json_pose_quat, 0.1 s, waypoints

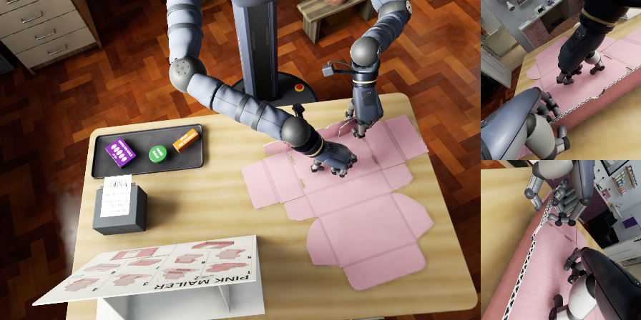R 639 -4 -1, 18 -3 -98, 24 97 2, 29, tips 14 17 107, 16 78 107, 6 44 74, -10 40 66, -21 39 59. L 548 89 30, -1 -14 -99, -100 5 1, 7, tips 16 -31 107, 18 -61 106, 6 -46 66, -10 -43 59, -22 -41 53. Camera 1003 -279 943, -45 4 -89, 28 95 -10
{"right": {"position": [0.639, -0.004, -0.001], "rotation": [0.093, 0.123, 0.988, -0.003], "gripper": 0.029, "thumb": [0.014, 0.017, 0.107], "index": [0.016, 0.078, 0.107], "middle": [0.006, 0.044, 0.074], "ring": [-0.010, 0.040, 0.066], "little": [-0.021, 0.039, 0.059]}, "left": {"position": [0.548, 0.089, 0.030], "rotation": [0.055, 0.689, -0.721, 0.048], "gripper": 0.007, "thumb": [0.016, -0.031, 0.107], "index": [0.018, -0.061, 0.106], "middle": [0.006, -0.046, 0.066], "ring": [-0.010, -0.043, 0.059], "little": [-0.022, -0.041, 0.053]}}

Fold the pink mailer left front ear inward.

{"right": {"position": [0.639, -0.005, -0.024], "rotation": [0.090, 0.122, 0.988, -0.010], "gripper": 0.033, "thumb": [0.014, 0.016, 0.108], "index": [0.016, 0.080, 0.109]}, "left": {"position": [0.557, 0.091, 0.026], "rotation": [0.050, 0.690, -0.721, 0.048], "gripper": 0.016, "thumb": [0.018, -0.025, 0.108], "index": [0.017, -0.068, 0.108], "middle": [0.006, -0.043, 0.073], "ring": [-0.010, -0.039, 0.067], "little": [-0.021, -0.040, 0.057]}}
